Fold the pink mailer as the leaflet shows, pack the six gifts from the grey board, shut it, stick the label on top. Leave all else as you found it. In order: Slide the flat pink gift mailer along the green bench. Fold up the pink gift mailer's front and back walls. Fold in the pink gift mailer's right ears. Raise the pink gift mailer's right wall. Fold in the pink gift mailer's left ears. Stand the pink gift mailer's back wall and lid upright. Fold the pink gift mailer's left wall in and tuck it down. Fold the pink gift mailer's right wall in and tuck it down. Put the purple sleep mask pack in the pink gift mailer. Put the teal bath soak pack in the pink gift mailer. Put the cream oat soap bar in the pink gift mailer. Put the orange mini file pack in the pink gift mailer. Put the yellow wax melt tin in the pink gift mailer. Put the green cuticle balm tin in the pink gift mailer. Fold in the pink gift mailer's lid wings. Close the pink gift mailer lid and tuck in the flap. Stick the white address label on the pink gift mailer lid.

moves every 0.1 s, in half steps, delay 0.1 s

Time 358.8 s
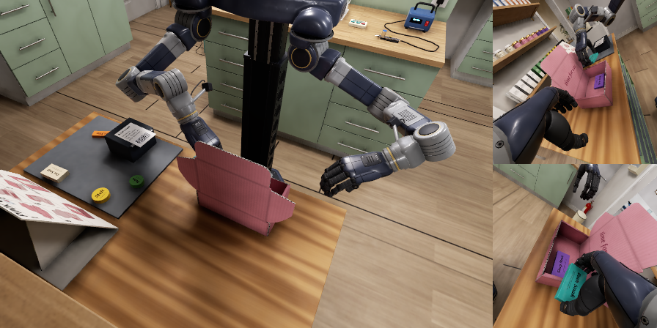C547 R483658399499600501577501436074t515504625i521593625m504593625r488593621l473589609e414638466 L566647369474597499596526505058t515490625i521417625m504416625r487416621l472414609e616631438

R573518458497472499500e563486452
R544524476499484498500e541498475
R518520490499492498500
R504508498
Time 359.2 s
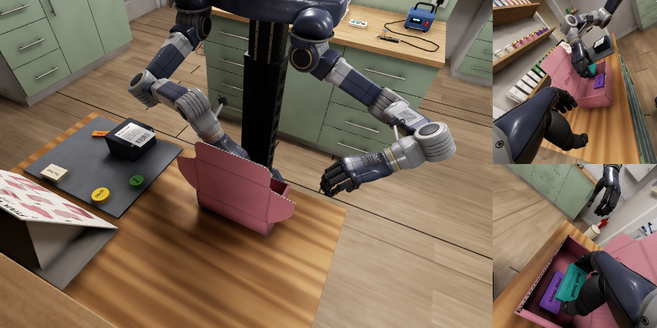C547 R500662390499600501589501454074t515504625i521593625m504593625r488593621l473589609e427635455 L567647369474596499596526505058t515490625i521417625m504416625r487416621l472414609e616632438

hold
hold
hold
hold
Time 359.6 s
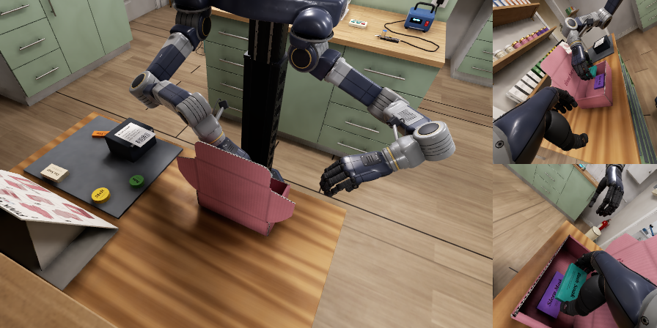C547 R500664389500600500590500456074t515504625i521593625m504593625r488593621l473589609e428635455 L566647369474597499596526505058t515490625i521417625m504416625r487416621l472414609e616632438

hold
R497498504
hold
R497498504
hold
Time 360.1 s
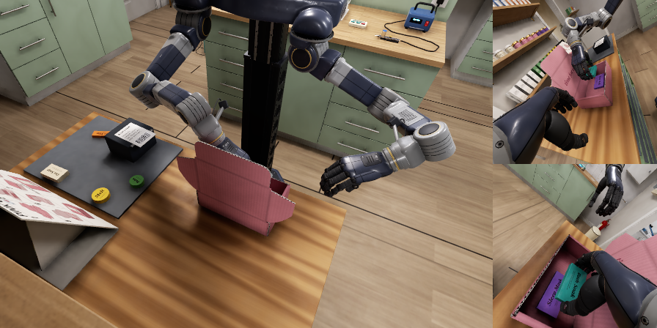C547 R500664389500600500590500456074t515504625i521593625m504593625r488593621l473589609e428635455 L566647369474596499596526505058t515490625i521417625m504416625r487416621l472414609e616632438

hold
R499510503
R499524503
R497542504500502500500
R497552504
